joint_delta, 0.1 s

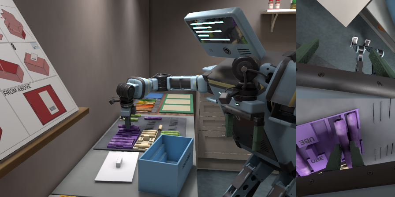R joints 112 59 -83 96 78 -105 65, 507 -412 62, -13 -25 -96, -47 -84 28, 20. L joints 139 73 -83 119 108 -108 50, 401 358 230, 0 0 -100, 0 -100 0, 110. Torso joints 355. Base. Camera 940 996 519, -35 -91 -21, -93 36 0

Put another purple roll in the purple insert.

R496501501496501506497499 B500500500
